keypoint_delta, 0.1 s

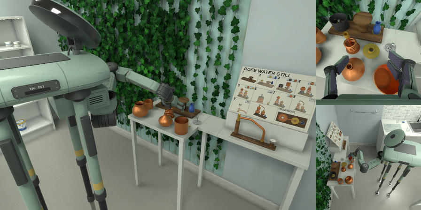R 100 580 1156, 31 72 62, 90 0 -44, 100. Base. Camera 724, -1 44 90, 100 2 0

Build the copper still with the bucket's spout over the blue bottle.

R516512449493503497495505500 B500500500
